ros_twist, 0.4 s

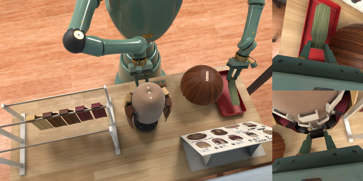R 436 -94 219, 54 0 -84, 0 -100 0, 37. L 436 438 100, 43 -21 -88, -1 -97 23, 37. Base. Camera 920 -231 1205, -42 9 -90, 20 98 0

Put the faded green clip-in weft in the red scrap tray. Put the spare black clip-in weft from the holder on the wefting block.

right_twist: {linear: {x: 0.000, y: 0.000, z: 0.000}, angular: {x: 0.00, y: 0.00, z: 0.00}}
right_gripper: {position: 0.027}
left_twist: {linear: {x: 0.002, y: -0.004, z: -0.046}, angular: {x: 0.00, y: 0.00, z: 0.00}}
left_gripper: {position: 0.000}
cmd_vel: {linear: {x: 0.000, y: 0.000}, angular: {z: 0.000}}
